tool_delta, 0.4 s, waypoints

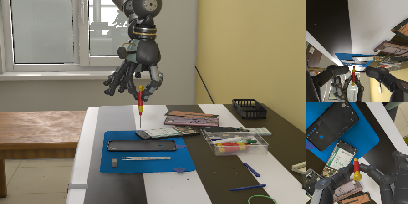R -32 243 1152, -7 100 3, -84 -7 53, 6, tips 0 -13 144, 23 78 145, 0 10 146, -23 78 145. L -35 265 1324, 4 70 -71, 100 0 6, 29, tips 0 25 129, 23 -102 129, 0 -22 131, -23 -103 129. Base. Camera 1051, 0 22 97, 100 0 0

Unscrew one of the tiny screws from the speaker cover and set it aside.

R502500501499491605494t500518490i500500499m500471484r500500500 L500500500500500500501t500501500i500500500m500500500r500501501
